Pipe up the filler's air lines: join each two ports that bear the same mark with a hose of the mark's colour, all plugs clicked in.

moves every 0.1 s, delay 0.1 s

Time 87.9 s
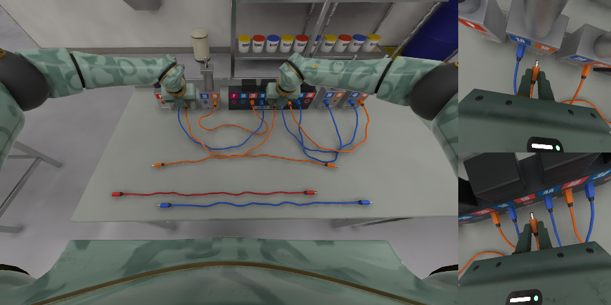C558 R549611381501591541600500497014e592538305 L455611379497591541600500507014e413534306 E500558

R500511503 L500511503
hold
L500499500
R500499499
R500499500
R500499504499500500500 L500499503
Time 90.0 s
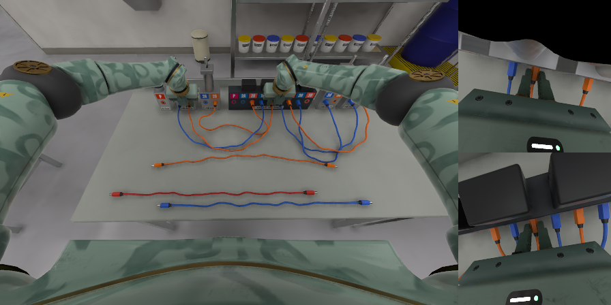C558 R548616390499591541600500502014e583544307 L455616388499591542600500502014e421541308 E500558

hold
R500499499499500500520 L500499498500500500520
hold
R500499499500500500500
hold
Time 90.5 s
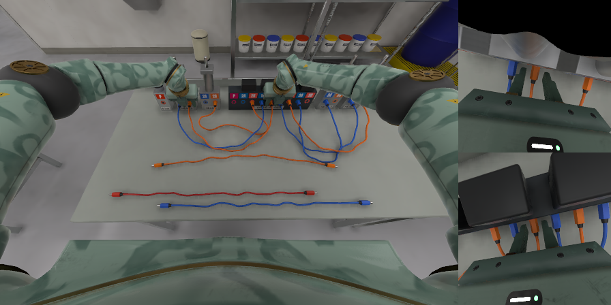C558 R548616390499592540600500502034e582544307 L455616388500591541600500501034e420541308 E500558

R500498499 L501498499
R500492494 L501492494
R501484488500501500500 L499484488
R503477477500504500500 L494477477500496500500
R504476467500509500500 L490477468500491500500
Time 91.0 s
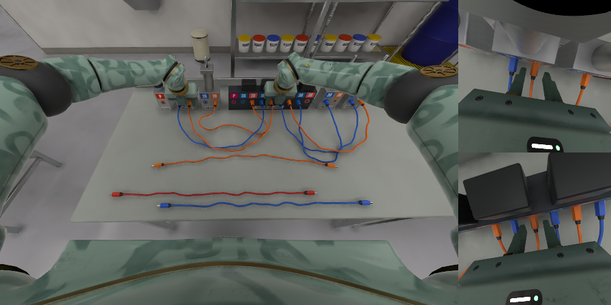C558 R548613388499592540600500502034e586542306 L455613386500591541600500501034e417538307 E500558

R506484463500514500500e526485490 L484484463500486500500
R508493462500518500500e522492490 L481493463499483500500
R509498462499520500500 L478499463499482501500
R509499462499520499500 L478499463499482501500
R509500462499519499500 L478500463499481500500
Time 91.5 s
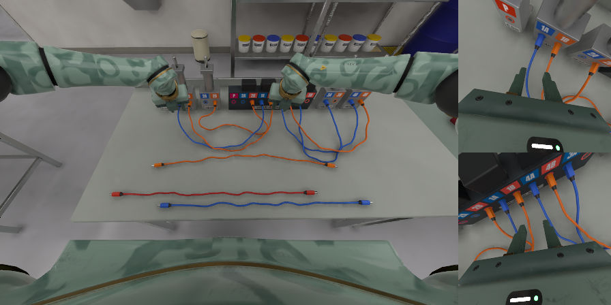C558 R552606370509591540597501477034e598534301 L448606368490591540597500525034e404528302 E500558

R509501462500519500500 L478501463500481500500
R508502463500520500500 L479502463500482500500e482500488
R508503462499520499500 L479503463499481501500e484501489
R508504462499520499500 L479504462499481501500
R509505462500520500500 L479504463499482500500
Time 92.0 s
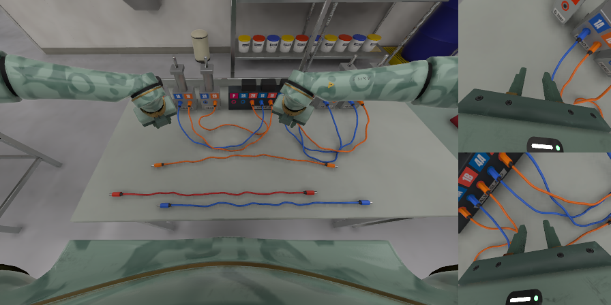C558 R556607350522591534583500445034e603532299 L437607349478591535583499555034e394527295 E500558

R509504462500520500500 L480504463500482500500
R508504461499519499500 L479505462500481500500
R507504462499519499500 L479505462499481501500
R507505462500519499500 L480504463499482501500
R508505461500520500500 L480504462499482500500
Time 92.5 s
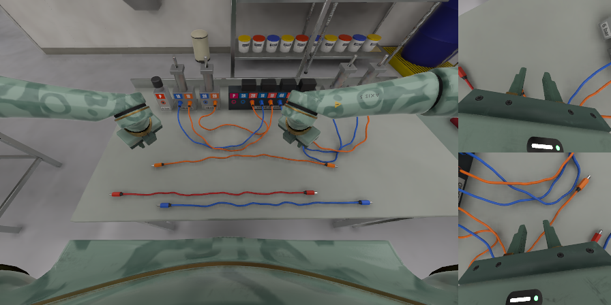C558 R560609333532591526562500422034e606533297 L427609332469591527563499577034e386527288 E500558

R508505462499519500500 L480504463500482500500
R507504461499519500500 L480505462500482500500
R507504462500519499500 L481505462500482501500
R507505462500520499500 L481505462499482501500
R507506462499519500500 L481505462499482500500
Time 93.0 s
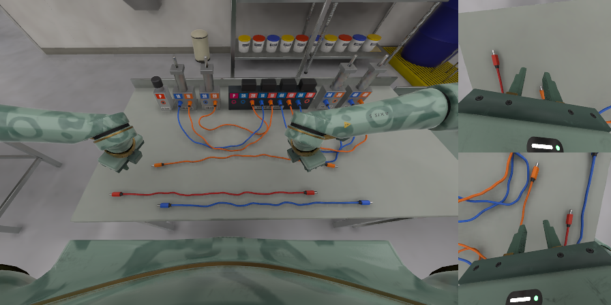C558 R564612311539591512528501404034e610536294 L416612310462591514532499595034e377530279 E500558

R507507462499518500500e509516491 L481506463500482500500
R506506465500517500500 L483506466500484500500
R504505473500513500500 L487505474500488500500
R503503482500509499500 L491504483499492500500
R502502491 L495502491499496501500
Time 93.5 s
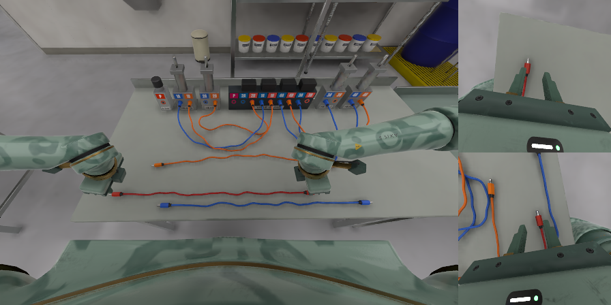C558 R567615294540591500499501400034e614543290 L408615294460592503505499600034e370533266 E500558

hold
L501500500500500500500
L501500500
R500500500500500500497
R501505500500498500500 L500504499
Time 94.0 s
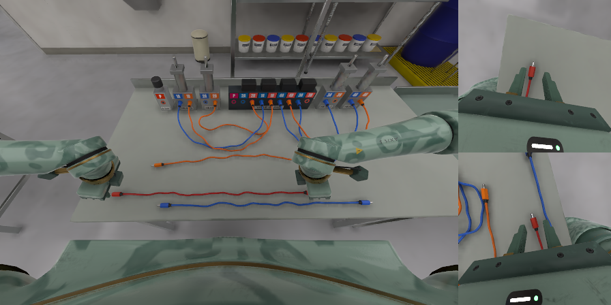C558 R568616291541591498494501400034e614543290 L406616290460591500500500600034e369534265 E500558

R502511501500496501497 L500510498
R503519502500494501500 L500518498500499500500
R503523502500494500500 L500523497
R502522501 L500522498
R500516500 L500516499
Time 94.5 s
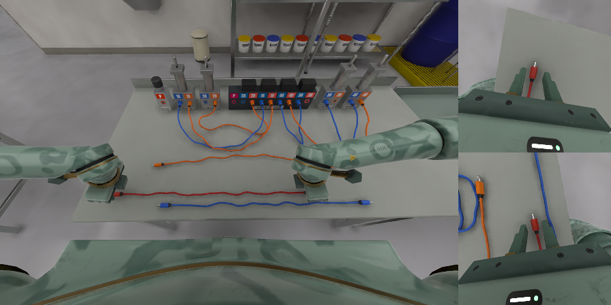C558 R569623291541591501501500400030e614547289 L406623290459591499499500600034e370537267 E500558

R500508499 L501508500
R500502499500500500470 L501502500501500500466
R500500499
L500499499500500500500
hold
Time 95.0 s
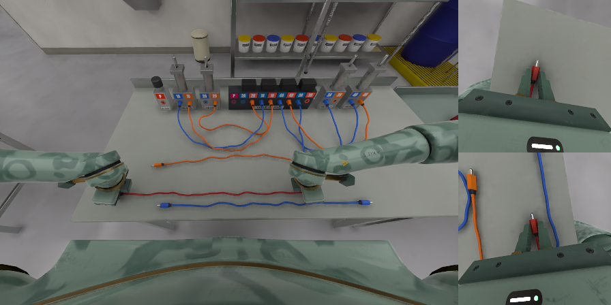C558 R569628291541591501502500400015e613549289 L406627289459591500499500600015e371539269 E500558

R500500499
L500500500
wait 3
R500489499 L500489500
R500477499 L500476500
R500463500 L500462500
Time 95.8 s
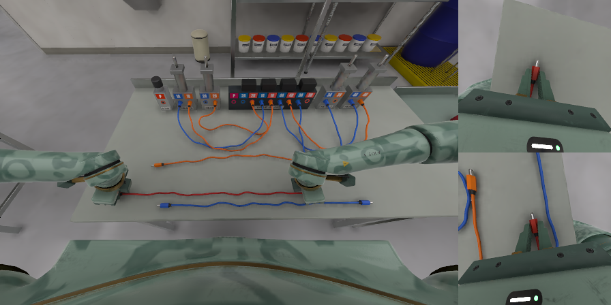C558 R569626291541591501502500400014e613548289 L406626289459591500499500600014e371538268 E500558

R500455500 L499455499
R500460499 L499460499
R501472499 L500472499
R501485500 L500485500
hold
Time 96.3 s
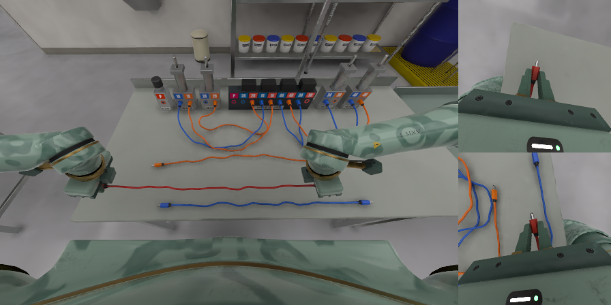C558 R569608291541591501502500400014e616537289 L406607290460592500499499600014e367532261 E500558

hold
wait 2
B501500500
B506500500
B513500500
B518500500
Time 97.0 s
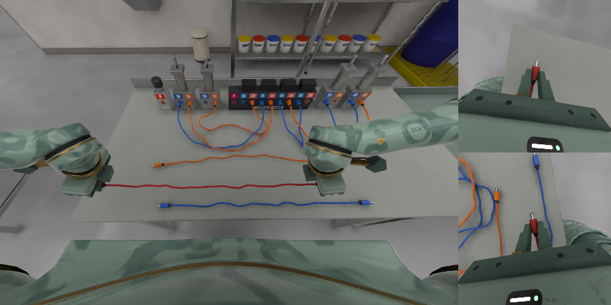C558 R569606291541591501502500400014e616536289 L406606290459591500499500600014e367531261 E500558

B520501500
B518501500
B513500500
hold
hold
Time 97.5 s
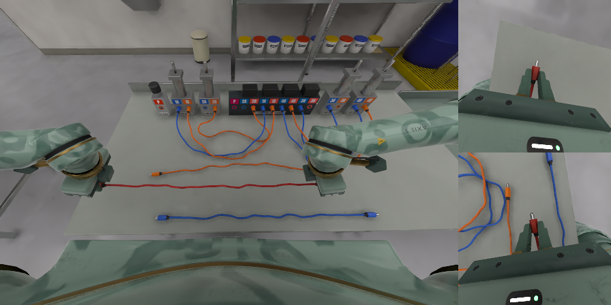C558 R569606291541591501502500400014e616536289 L406606289460591500499500600014e368531261 E500558

hold
hold
hold
hold
hold
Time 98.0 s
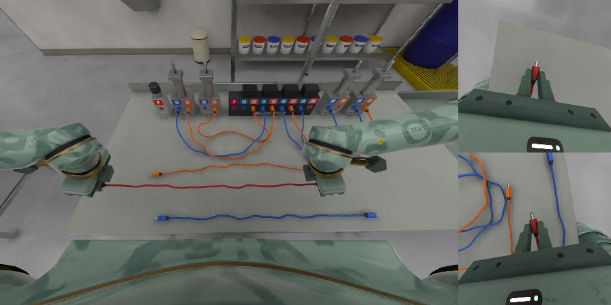C558 R569606291541591501502500400014e616536289 L406606289460591500499500600014e367531261 E500558

R496498507500497500500 L501498507500503500500
R492498518501493500500 L502498517500507500500
R487498531501488500500 L503498530500511500500
R483498541501485500500 L505499540500515500500
R480498547502482501500 L506499547500518500500
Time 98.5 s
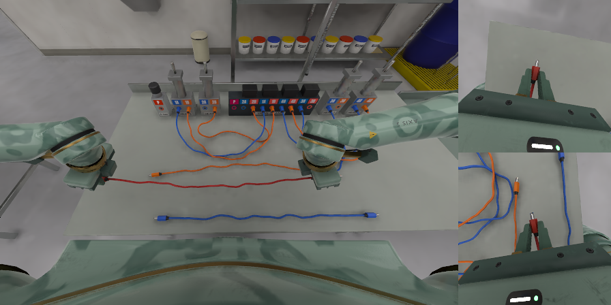C558 R566606298541591505511501401014e612534292 L407605296459591503508500600014e369530264 E500558

R478499549502481501500 L506499548500519500500
R477499550502480502500 L506498549501520500500
R477499550502480502500 L506499549501520500500
R477498549503480502500 L507499548501519499500
R476498547503481501500 L507499546500519499500
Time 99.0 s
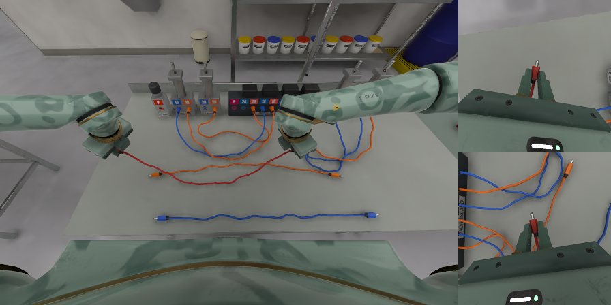C558 R555605323536591520543503410014e602531299 L410605321462591516541501591014e375527276 E500558

R475499542502481501500 L508499542501519500500
R473500539502480502500e485506508 L508500538501519500500
R472500534502480502500 L509500533501520500500
R472500529502480502500 L509500529501520500500
R470500526502480502500 L509500526501519500500
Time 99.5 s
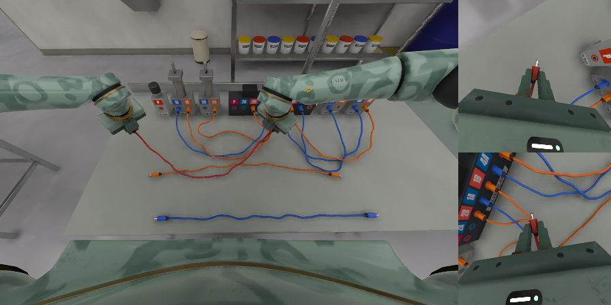C558 R541605345525591533571506430014e593531304 L414605343470591528569500572014e381527283 E500558

R469501523501481502500 L509501524500519500500
R468501521501481502500 L510501522500519500500
R468501521501480503500 L511501521500519500500
R468501520501480503500 L511501521501519500500
R469501519501480503500 L511501521501519499500
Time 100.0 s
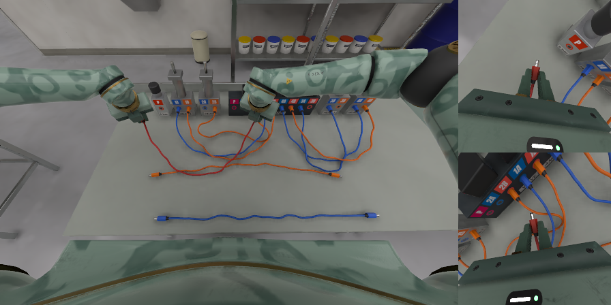C558 R525605358509591541591509459014e584534307 L419605355481591537590501544014e384528287 E500558

R468501520501480502500 L511501521500519499500
R469503520501481502500 L510503521500519500500
R473511519500483502500 L509512520501517500500
R479520517500485502500 L507520519501515500500
R488523513501489502500 L504522513500510500500
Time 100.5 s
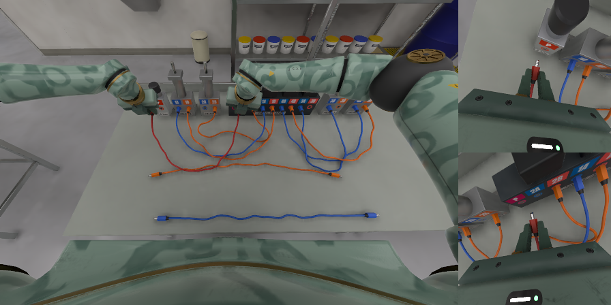C558 R511607367494590542599512489014e574539310 L424607366493591542599501515014e388531290 E500558

R496520508501494501500 L502519508500505500500
R500511503 L501511503
hold
R500500499
hold
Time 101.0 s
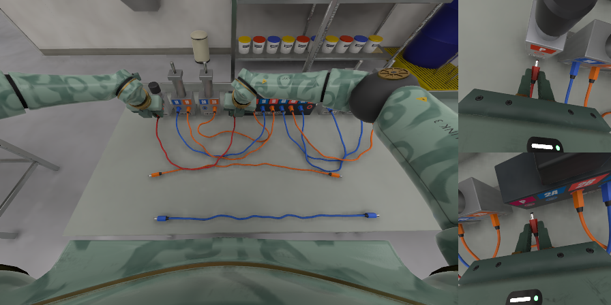C558 R507615372487590541599514502014e571545310 L425616371498591542600501502014e391536293 E500558

hold
hold
hold
L500499498
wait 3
R500499505500498500500 L500500504500501500500
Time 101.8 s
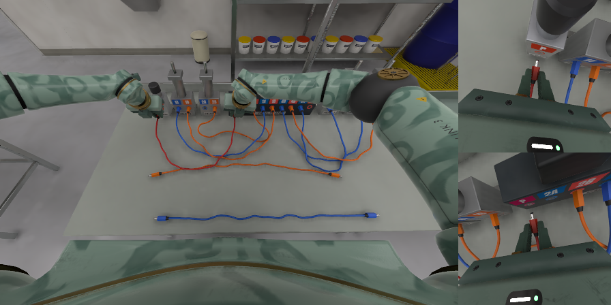C558 R507616372487590541599514502014e571545309 L425616371498591542600501502014e391536293 E500558

R499499509500497501500 L501500509
R499500512 L501500512
R499500513 L501499513
R499499513501500500500 L500499513501500500500
R499499513502500500500 L500499515503500500500
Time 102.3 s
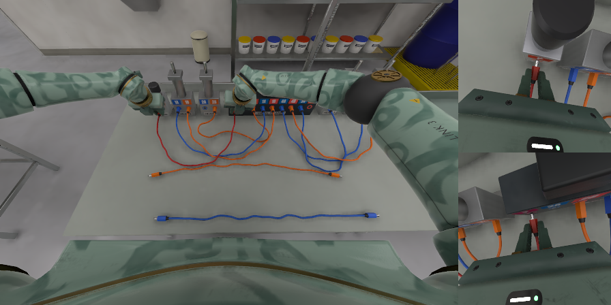C558 R506616377485590540599514505014e568546310 L425616375499591542600501502015e393537295 E500558

R499499518504500500500 L500500518504500500500
R499499518505500500500 L500499519504501500500
R499499518 L500500519505501500500
L500500517
R499498509503499501500 L500499510503501500500
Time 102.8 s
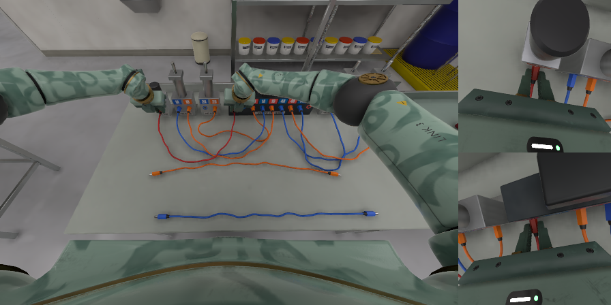C558 R506616382486590541599514504014e564547311 L425616380498590543600501502015e396538299 E500558

R499498505502499501500 L500499506502501500500
R499498501500499501500 L500499502501500500500
R499498498 L500499500500500500500
R500498498500499500500 L500499499e500496500
hold
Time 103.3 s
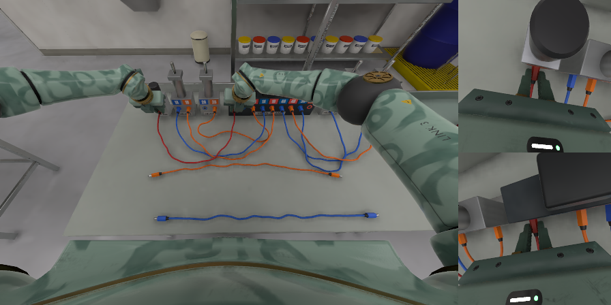C558 R506616379485590541599514504014e566546310 L425616378498591542600501502014e395537296 E500558

hold
hold
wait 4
R500499499
hold
hold
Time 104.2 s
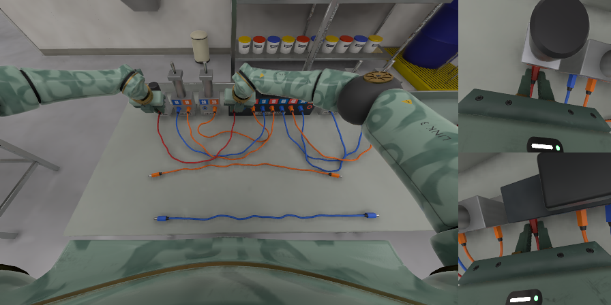C558 R506616380485590541599514505014e566546310 L425616378499591542600501502014e395537296 E500558

hold
R500499499500500500520 L500499498500500500520
hold
hold
hold
R501497497 L500497498
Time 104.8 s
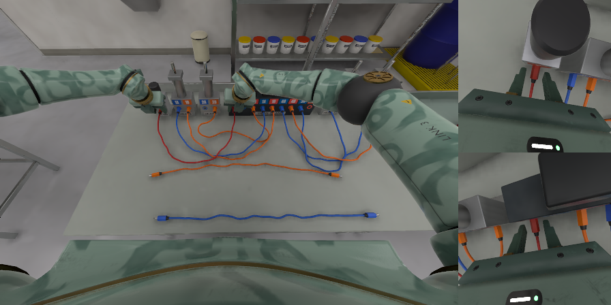C558 R506616380485590541599514505034e566547310 L425616378499591542600501502034e395537296 E500558

R502489492 L500490493
R505481485500502500500 L500482486500498500500
R513476477500506499500 L501476477500494500500
R522479473499510499500 L502478473500490500500
R529487473499515499500 L502487473500485500500
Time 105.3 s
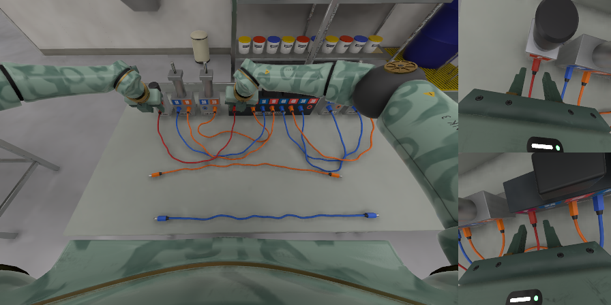C558 R509610374487590541599514501034e572541310 L425610372497591542600501505034e391532293 E500558

R533496476499518498500 L502495476499482500500
R534499477500519498500 L502499477499482500500
R534500476499520498500 L503499477500482500500
R533499476499520498500 L503499476500481500500
R533500476499520498500 L503499476500481500500
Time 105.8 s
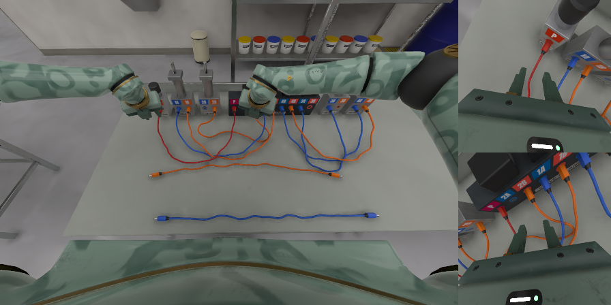C558 R523606362500590543596512474034e586534307 L426607360487591540595500531034e388528291 E500558

R533502476499520498500 L502501477499482500500
R534503475499520498500 L503502476499482500500
R534503475499519498500 L503503476500481500500
R533504475499519499500 L503503476500481500500
R533504475498520499500e517503491 L503504476500482500500
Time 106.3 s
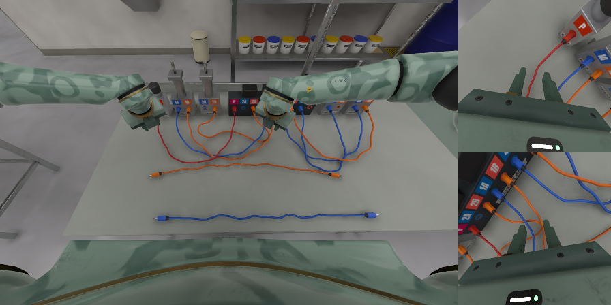C558 R540607350517591538581509442034e595532303 L428607348475591533579500561034e389527292 E500558

R533504475498520498500e518504490 L504504476499482500500
R532504475498519498500 L504504475499481500500
R532504475499519499500 L503504475500481500500
R532504474499519499500 L503504475500482500500
R532504474498520499500 L504504476500482500500
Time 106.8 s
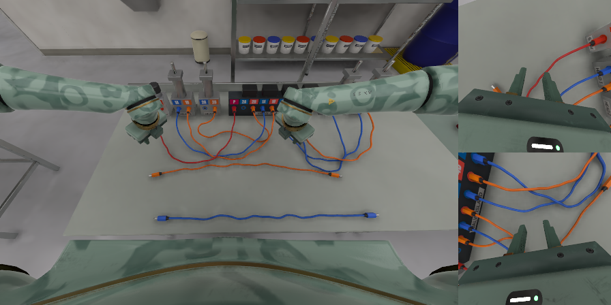C558 R559610336531591527554506416034e605533297 L430610335465591521551500586034e391529293 E500558

R531504474498520499500 L504503476500481500500
R531505474498519499500 L504504476500481500500
R531504474498519499500 L504504475499482500500
R531504475498519499500 L504504475499482500500
R531505475498519499500 L504505475500482500500
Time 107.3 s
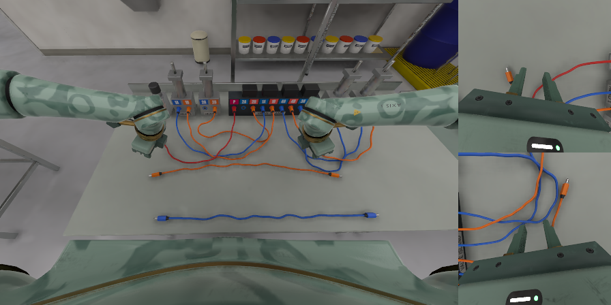C558 R576612323539591512522503402034e616534289 L432612322460591508520500598034e393531295 E500558

R529506475498518500500 L504506476500482500500
R528506475499518500500 L504506477500482500500
R525505478499516499500 L504506479500485500500
R519504484499512499500 L503504484500489500500
R512503489499507500500 L502502490500493500500
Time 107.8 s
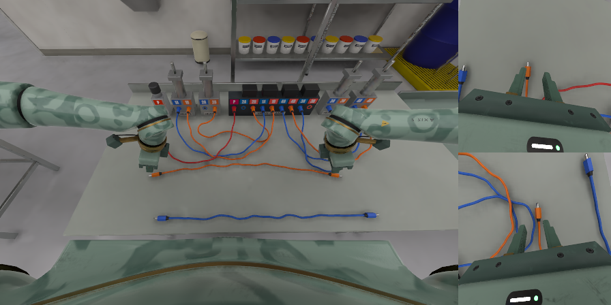C558 R590615311540592498492501400034e625536277 L434615311459591496490500600034e393537295 E500558

hold
R501500498500501500500 L500501498500499500500
R500499500
hold
L500499500
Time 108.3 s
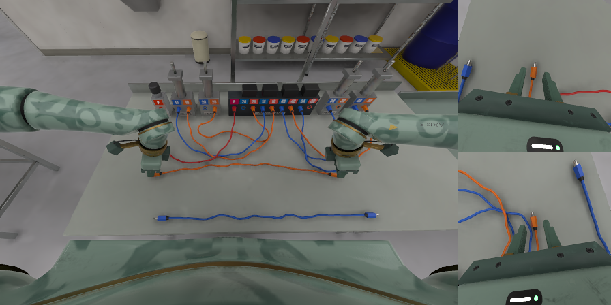C558 R594616307540591493482500402034e627537274 L435616307460591493481500598034e393538294 E500558

hold
L500499501
hold
hold
hold
R507504499500501500490 L500504500500499500500
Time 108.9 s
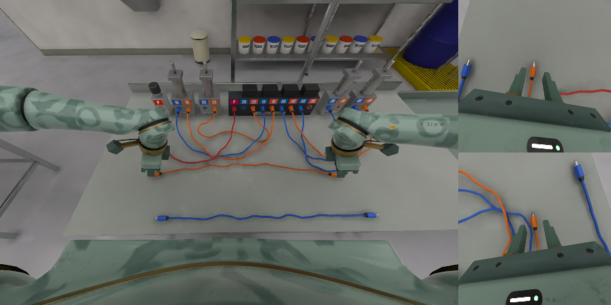C558 R594616307540591493482500402034e627537274 L435616308460591493481500598034e393538295 E500558

R514509498500502500478 L501509500500498500500
R520516497500502500500 L501516499500497500500
R521521496500502500500 L501521499500497500500
R513521497 L500522499
R505517499 L500518499500499500500
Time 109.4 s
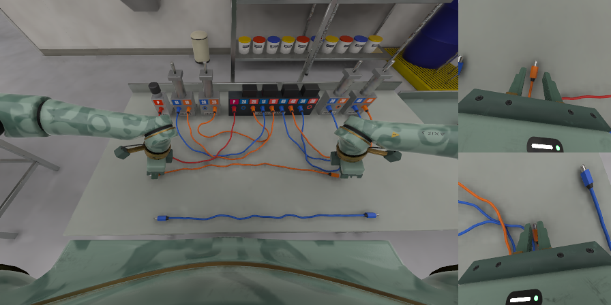C558 R602624306540591491479500402012e630539270 L435623308460591491477500597034e394542295 E500558

R500509500 L500510500
R500503500500500500527 L500503500
hold
R499500501500500500514
R493499502
